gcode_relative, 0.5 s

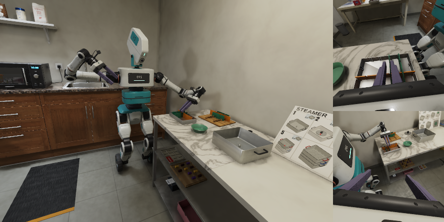R 314 -248 320, 19 73 -66, 89 -41 -20, 128. L 478 283 74, 2 -76 -65, -100 -2 0, 16. Base. Camera 1523 -412 466, -84 44 -31, 45 89 5

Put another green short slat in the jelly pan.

T2 G91 G1 X29.0 Y54.5 Z16.4 A0.1 B-0.2 C18.8 S15.6
